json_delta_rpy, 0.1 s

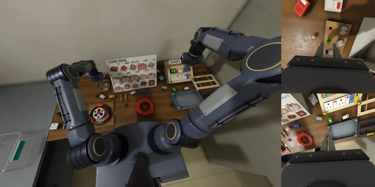R 439 -381 1117, 0 0 -100, -17 -98 0, 3. L 628 281 862, 0 0 -100, 0 -100 0, 28. Base. Camera 39 -11 1587, 49 -8 -87, -16 -99 0

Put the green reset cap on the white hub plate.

{"right": {"grip": 0.06}, "left": {"position": {"x": -0.1, "y": -0.5, "z": -3.8}}}
